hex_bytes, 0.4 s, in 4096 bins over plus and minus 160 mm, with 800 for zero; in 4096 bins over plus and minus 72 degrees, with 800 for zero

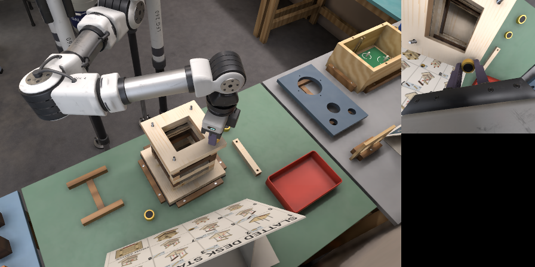R 76 629 420, 0 100 0, 36 0 93, 28. Base. Camera 841, 5 83 56, 100 -6 0

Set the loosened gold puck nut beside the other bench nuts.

80E8A76AC7FB804932FFF800800800
